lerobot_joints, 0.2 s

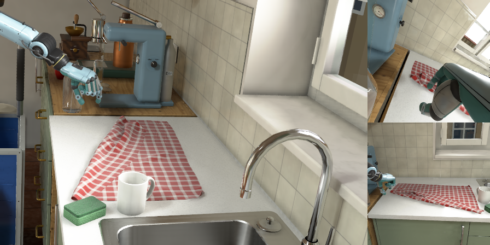R joints -69 -22 19 114 19 20 -15, 394 520 96, -3 24 -97, 32 92 22, 25, tips 18 26 148, 18 86 149, 8 52 88, -11 48 79, -25 46 71. Camera 2249 284 711, -89 30 -34, 28 95 11
{"j1.pos": -68.9, "j2.pos": -22.3, "j3.pos": 19.0, "j4.pos": 113.5, "j5.pos": 18.8, "j6.pos": 20.5, "j7.pos": -15.0, "grip.pos": 22, "thumb_x.pos": 17.7, "thumb_y.pos": 26.3, "thumb_z.pos": 147.7, "index_x.pos": 17.9, "index_y.pos": 86.0, "index_z.pos": 149.3, "middle_x.pos": 7.8, "middle_y.pos": 51.8, "middle_z.pos": 87.9, "ring_x.pos": -11.4, "ring_y.pos": 48.2, "ring_z.pos": 78.7, "little_x.pos": -24.9, "little_y.pos": 46.2, "little_z.pos": 70.9}

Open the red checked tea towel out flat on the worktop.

{"j1.pos": -67.2, "j2.pos": -14.9, "j3.pos": 20.6, "j4.pos": 103.4, "j5.pos": 30.3, "j6.pos": 28.4, "j7.pos": -35.4, "grip.pos": 22, "thumb_x.pos": 17.4, "thumb_y.pos": 25.7, "thumb_z.pos": 148.2, "index_x.pos": 18.3, "index_y.pos": 86.5, "index_z.pos": 149.5, "middle_x.pos": 7.7, "middle_y.pos": 51.9, "middle_z.pos": 87.5, "ring_x.pos": -11.5, "ring_y.pos": 48.3, "ring_z.pos": 78.8, "little_x.pos": -24.6, "little_y.pos": 46.1, "little_z.pos": 70.9}
